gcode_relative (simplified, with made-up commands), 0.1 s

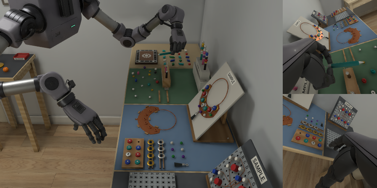R 431 -399 149, 0 0 -100, 100 0 0, 96, tips 15 -12 123, 26 105 124, 5 106 125, -16 106 122, -40 102 103. L 545 280 184, -13 -14 -98, -58 81 -4, 0, tips 15 -34 108, 22 -56 110, 5 -43 66, -12 -41 59, -27 -39 53. Base. Camera 879 -974 777, -32 77 -55, 93 38 -1

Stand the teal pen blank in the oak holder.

T2 G91 G1 X-5.5 Y9.6 Z1.9 A0.8 B-6.5 C-1.7 S0.2
